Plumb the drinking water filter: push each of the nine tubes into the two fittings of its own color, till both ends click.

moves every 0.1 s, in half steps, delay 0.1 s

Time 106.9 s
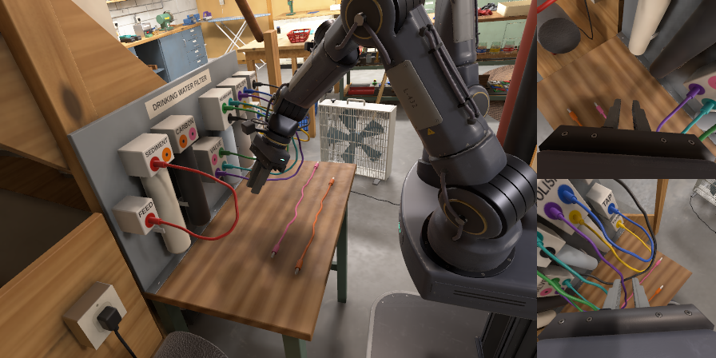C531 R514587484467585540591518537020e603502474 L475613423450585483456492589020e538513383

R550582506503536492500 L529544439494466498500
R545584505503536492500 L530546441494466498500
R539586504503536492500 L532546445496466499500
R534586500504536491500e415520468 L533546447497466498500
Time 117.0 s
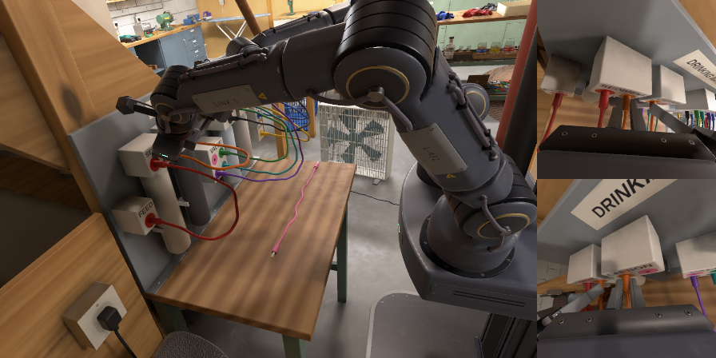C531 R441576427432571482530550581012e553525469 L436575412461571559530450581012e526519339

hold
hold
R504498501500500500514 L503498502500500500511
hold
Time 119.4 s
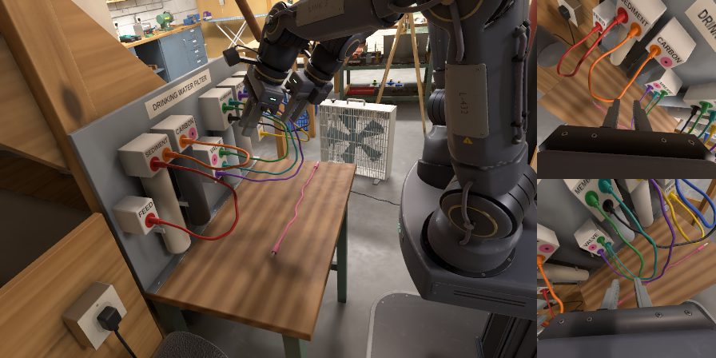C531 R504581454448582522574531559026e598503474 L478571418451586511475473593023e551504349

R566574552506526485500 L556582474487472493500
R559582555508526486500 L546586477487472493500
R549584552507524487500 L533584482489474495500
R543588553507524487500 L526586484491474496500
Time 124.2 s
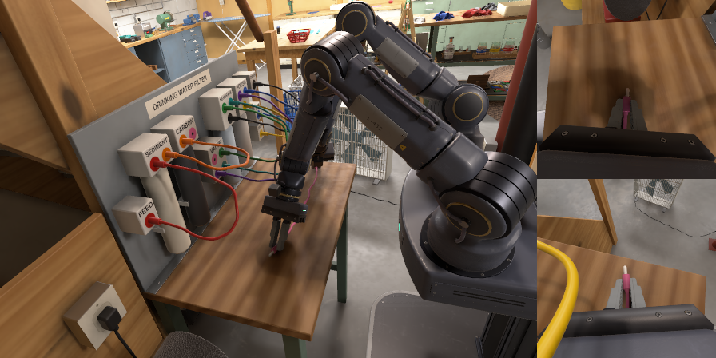C531 R524650513501582557600500498013e551529477 L485650411468582452416500555012e524536403

R530478462502498497500 L496444482496502502500
R545492441504496495500 L493438473495506504500
R556502425502496494500 L492434467494508505500
R562500417502492494500 L499426467494512505500
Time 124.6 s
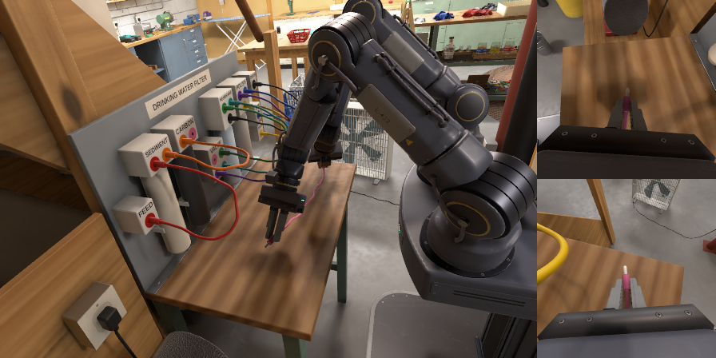C531 R531647504502581559600498500013e554525473 L483638406465580451418499557012e527528398

R561492418499488494500 L510420473496516505500e532444445
R551474429495486496500 L523418485502524504500
R534454446490482500500 L540420502506528502500
R515440462486478502500 L550428516510532500500
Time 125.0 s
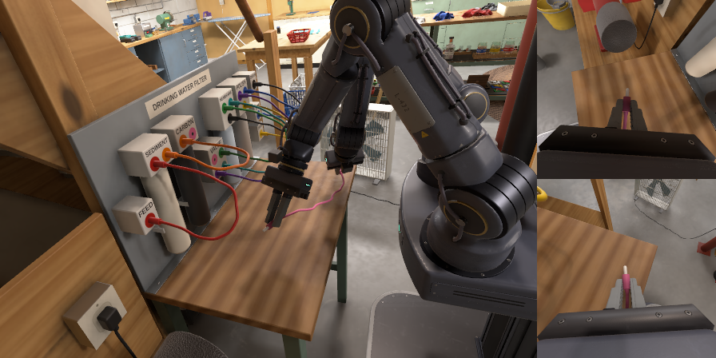C531 R543643487499582557599495510013e556520464 L486622402456579457428497569012e535516386

R499434467485476504500 L547434527511534498500
R485434467485474504500 L538438532513534499500
R476438465485472507500 L528442537514534498500
R469440458485470507500 L516444539514536498500
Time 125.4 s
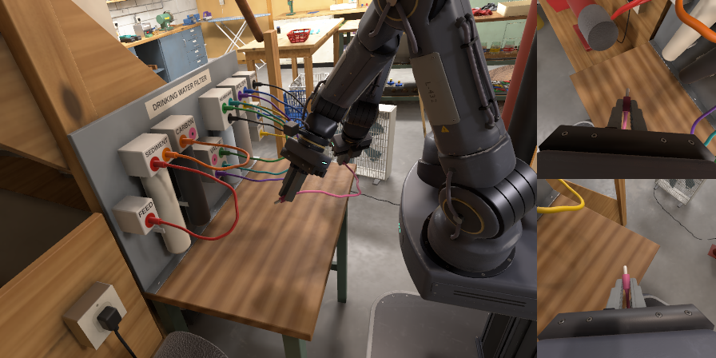C531 R542630480486588546596500528013e576509469 L495607408448582476447491584012e546506371

R465444450487470508500 L508448540514534498500
R458448442487468508500 L498448540514534498500
R455452436486466509500 L488448541514534501500
R455456433487466511500 L482450542514534501500
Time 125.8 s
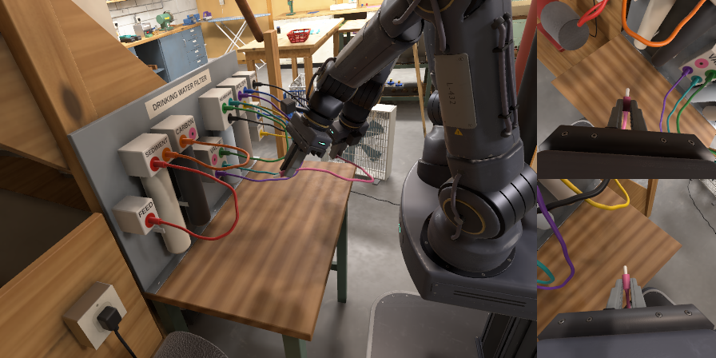C531 R533618469472590532586509550013e592504474 L496596417446584499471482594012e551503358

R453458429487466511500 L475450541514534501500
R448460428487466511500 L471452541514534501500
R443462425489466512500 L466452540512534501500
R440466425490466510500 L462452539512534501500
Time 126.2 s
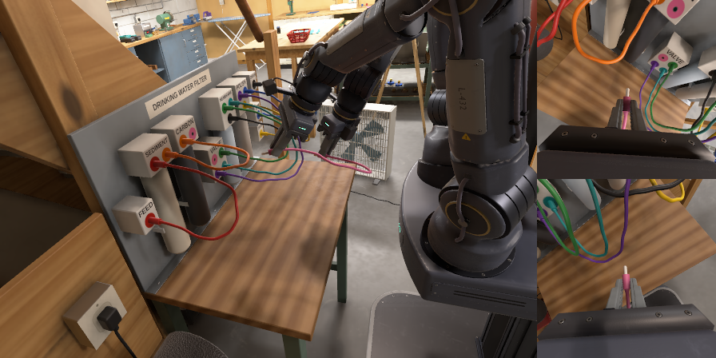C531 R522609454459590515570521568013e596504475 L490586426448583521495472596012e552503351

R436466424492464511500 L458452538513534502500
R429470431492464511500 L454456536513532502500
R417470433493464513500 L448456534510534503500
R407476451499470512500 L444466526509530504500
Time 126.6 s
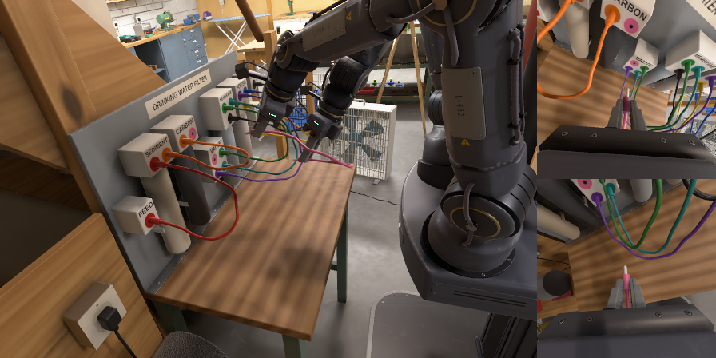C531 R507603438450587498548530583013e590505474 L480576434455580540518464592012e549505349

R399484472503476512500 L442476515508524503500
R397492500509484511500 L446486503504516505500
R396500524513492509500e431532500 L450496494501510506500
R404506542517498507500 L457506488496504505500
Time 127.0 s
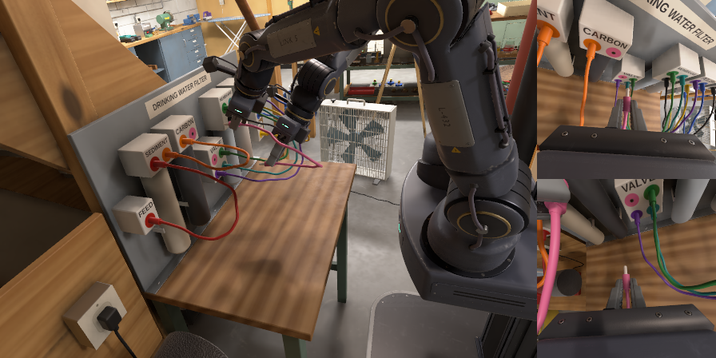C531 R485600434445583493532529590013e577509473 L468572437460577550533461586012e541508348

R409508555517504507500 L459512485496498505500
R420508556515506506500 L461514486495496504500
R434508551512506504500 L463512490496496502500
R450506538509506501500 L471508496498496503500
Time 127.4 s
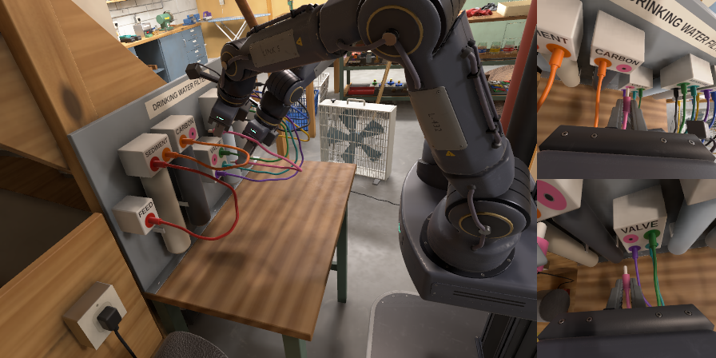C531 R466602445442581503533520592013e564516472 L458574434458577548534465587012e536510350

R468502524 L479504502
R483498513502502501500 L488500503
hold
hold
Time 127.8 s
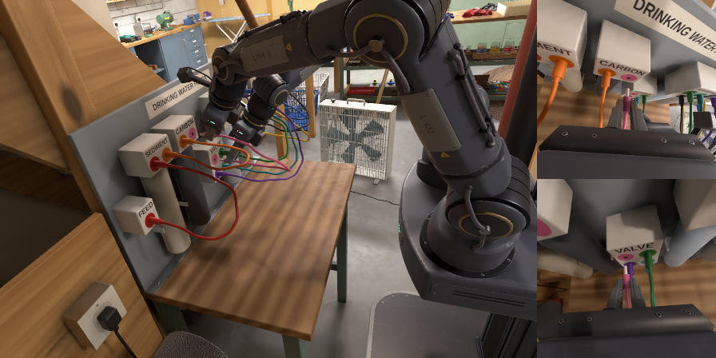C531 R459603449441581507535518592013e559520472 L454576434456577547533466588012e533512352

hold
R502498501
hold
hold
hold
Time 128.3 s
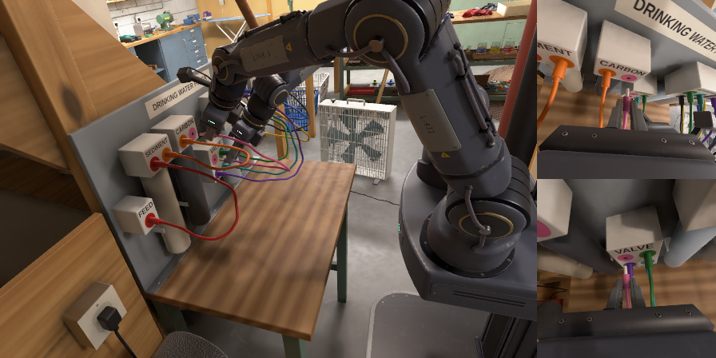C531 R459603449441581507535518592013e559520472 L454575434456577547533465588012e533512352

hold
hold
L502498501
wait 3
R496498505 L492496504
R489498509 L481496509
R486500509 L480498510
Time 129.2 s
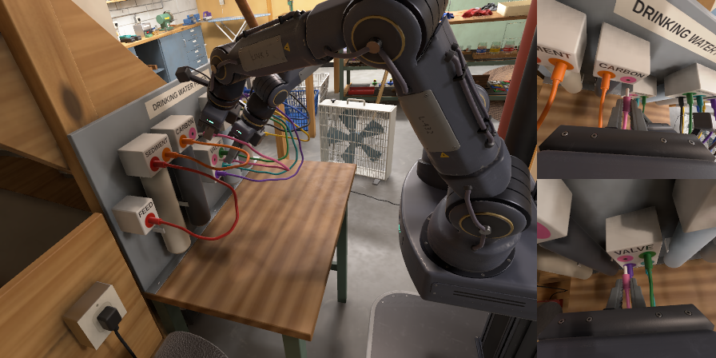C531 R458603450441581507535518592013e559520472 L452575435456577547533465588012e532512352

R488500506 L485498507
R489498505 L489498505
R489498505502500501500 L489498505
R485498507 L487498505
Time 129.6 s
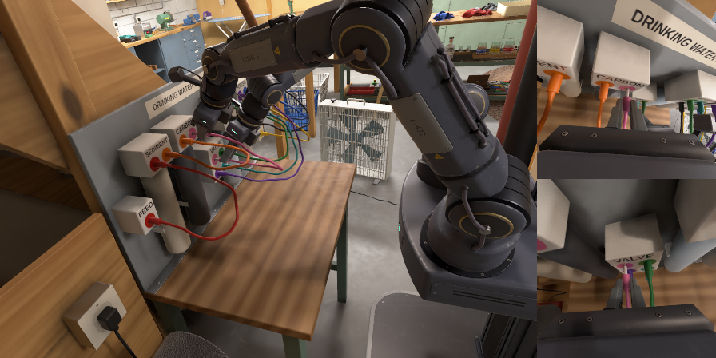C531 R455603451441581507535518592013e557522473 L449575436456577547533465588012e529514355

R484498508500500503500 L483498507502498501500
R477498511501502506500 L479498509502498504500
R468498517 L470496511503498507500
R468496517501502506500 L470496511
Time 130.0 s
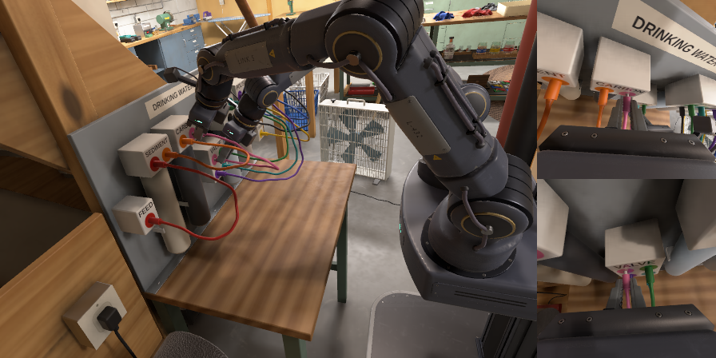C531 R453603452441580507535517592013e555524473 L446575437456577546532465588012e527516356

R463496520501500508500 L463496513504498508500
R460498521 L462496512
R463498520503502510500 L466498510
L467496511
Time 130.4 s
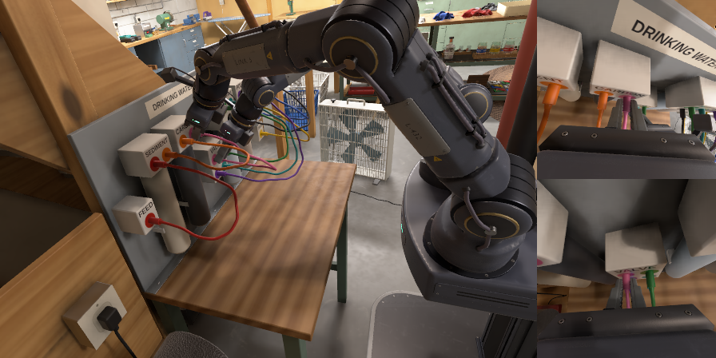C531 R451603453441581507534517592013e553526473 L445575438456577546533466588012e525517358

R470496518 L469496509
R481496513501502506500 L480496508504498505500
R491496506 L489496505502498504500
R498498503500500503500 L498496503502500501500
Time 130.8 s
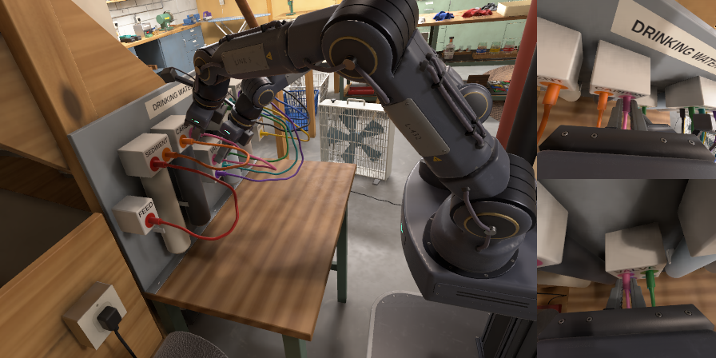C531 R451603453441581507535517592013e553526473 L445575438456577546533466588012e525517358

R504496501 L502496501
L502498501
hold
L502498501500500500500
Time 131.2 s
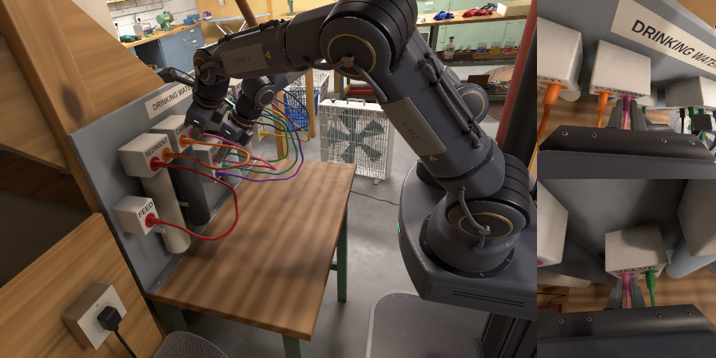C531 R451603453441581507534518592013e554525473 L445575437456577547533465588012e526516357

R504496501
hold
hold
R503498500500500500500
hold
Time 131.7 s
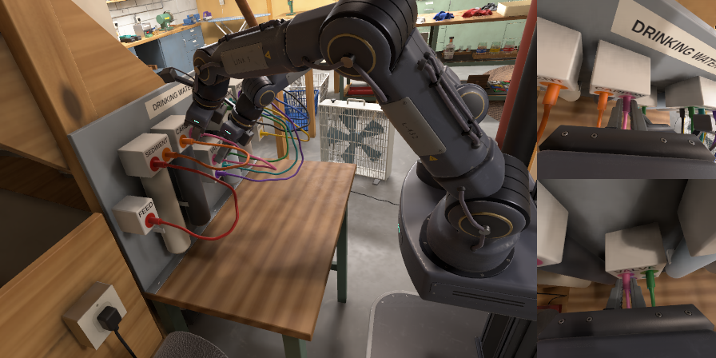C531 R451603453441580507534518592013e554524473 L445575437457577547533465588012e526516357

hold
hold
R504498501500500500512 L504498501500500500512
hold
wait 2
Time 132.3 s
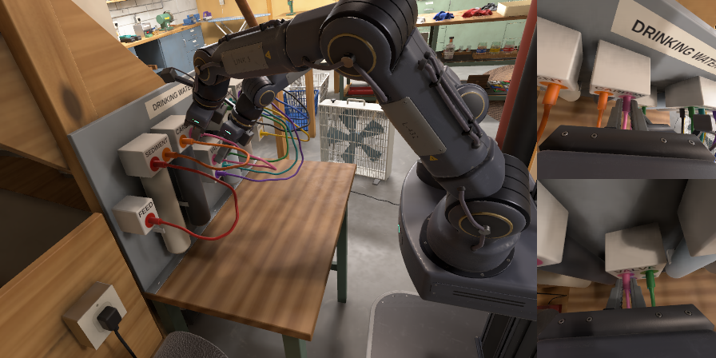C531 R451603453441580507534518592018e554524473 L445575438457577547533465588021e527516357

R506492499 L504492498
R516476499 L511476488
R528452498 L520456480
R542428500 L529436474
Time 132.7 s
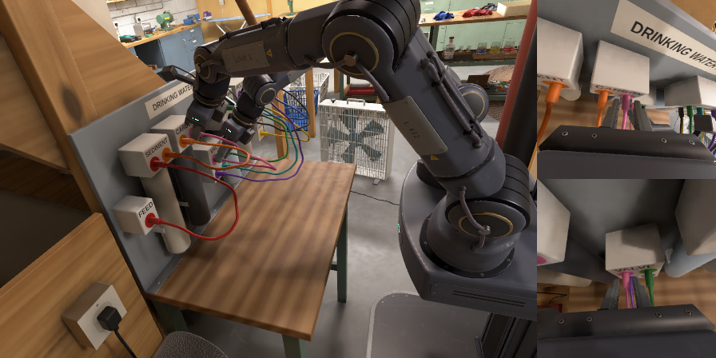C531 R453601453441581507534518592025e556523473 L446573437457577547533465588024e528515356

R548410502500502500500 L534430473
R551404505 L539440474
R551400505 L538454471
R554402504 L540466465
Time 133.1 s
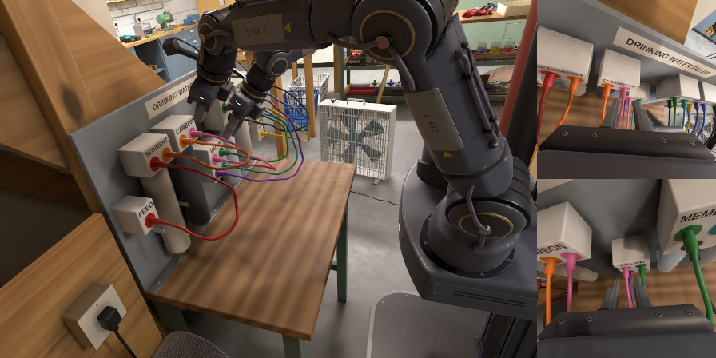C531 R462583453441580507535518592025e568515475 L452560431456577547533465588024e536511350

R552408503 L538474461
R546422501 L535480466
R538438502 L527484473
R526458504 L518488481
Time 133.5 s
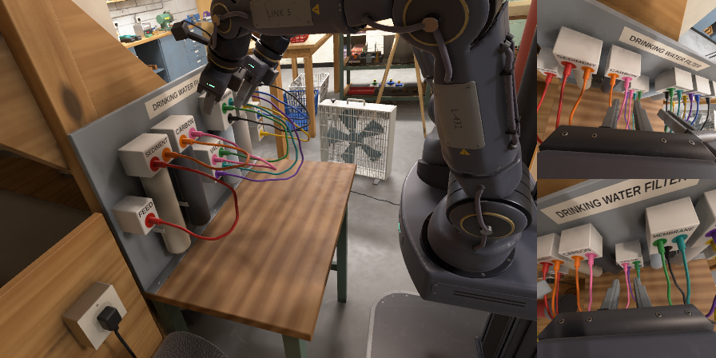C531 R473564454441580507535518592025e580509477 L460554423456577547533465588024e544507344

R516474502 L513492489
R507488500 L508496496
L504498498
hold
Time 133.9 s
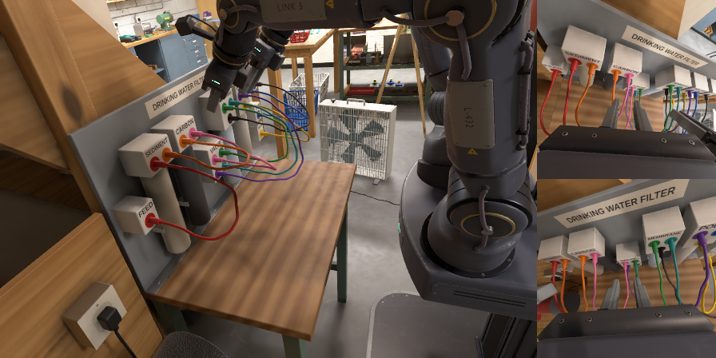C531 R476558454441581507535517592025e584507477 L463553420456577547533465588024e547507341

hold
hold
hold
hold
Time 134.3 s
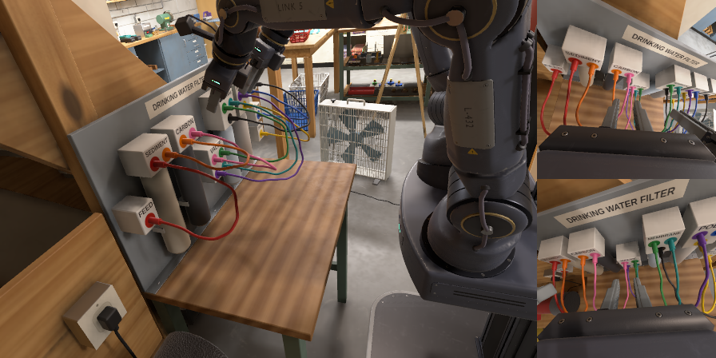C531 R476558454441580507535517592025e584507477 L463553420457577547533465588024e547507341

hold
hold
hold
hold
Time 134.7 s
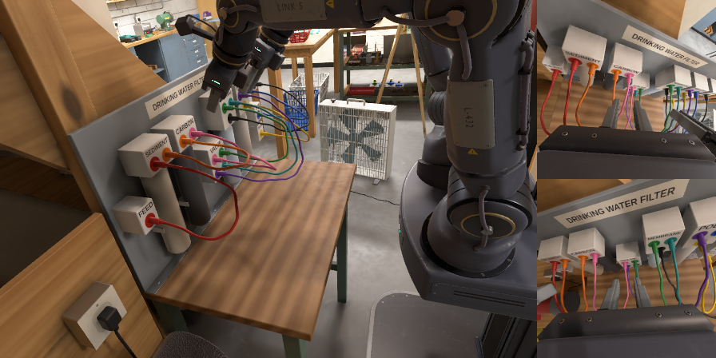C531 R476558454441580507535517592025e584507477 L463553420457577547533465588024e547507341

done
